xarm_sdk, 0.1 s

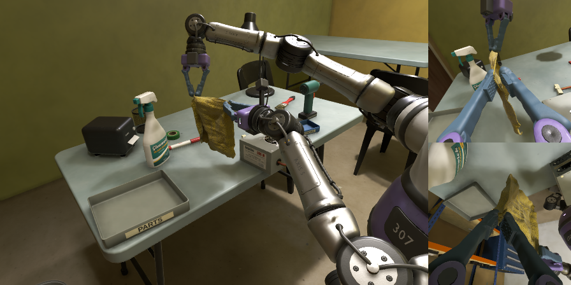R 584 -489 259, 13 40 -91, -95 31 0, 2. L 491 -342 257, 47 -88 -3, -88 -47 0, 1. Camera 582 389 548, -5 -88 -48, -99 9 -7
right.set_servo_cartesian([584.3, -488.6, 258.5, 180.0, 24.9, -108.0])
right.set_gripper_position(15)
left.set_servo_cartesian([490.6, -341.6, 257.2, 177.0, -88.1, -58.9])
left.set_gripper_position(12)

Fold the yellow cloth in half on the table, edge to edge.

right.set_servo_cartesian([592.0, -483.8, 254.5, 182.7, 25.2, -106.4])
right.set_gripper_position(0)
left.set_servo_cartesian([498.8, -335.9, 253.2, 177.2, -88.1, -59.1])
left.set_gripper_position(3)
